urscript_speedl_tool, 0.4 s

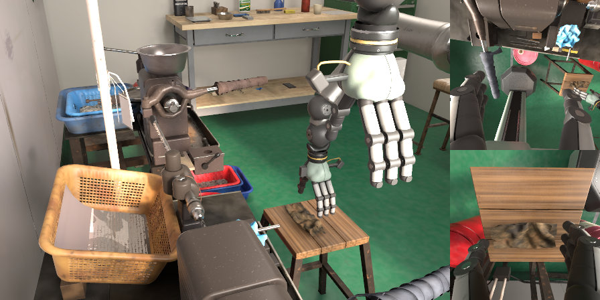R 272 711 1116, 0 100 0, 39 0 -92, 125, tips 0 -72 145, 23 71 146, 0 70 146, -23 70 146. L 193 261 544, 0 100 0, -31 0 95, 126, tips 0 76 145, 23 -74 147, 0 -74 147, -23 -74 147. Camera 1342, -1 43 90, 100 2 0

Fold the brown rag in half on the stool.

speedl(in_tool([-0.020, 0.001, 0.026, 0.00, 0.00, 0.00]), a=5) # right
rq_move(61) # right
set_thumb([0.000, 0.031, 0.001]) # right
set_index([0.000, -0.035, 0.000]) # right
set_middle([0.000, -0.034, 0.000]) # right
set_ring([0.000, -0.034, 0.000]) # right
speedl(in_tool([0.000, 0.000, 0.000, 0.00, 0.00, 0.00]), a=5) # left
rq_move(0) # left
set_thumb([0.000, 0.000, 0.000]) # left
set_index([0.000, 0.000, 0.000]) # left
set_middle([0.000, 0.000, 0.000]) # left
set_ring([0.000, 0.000, 0.000]) # left
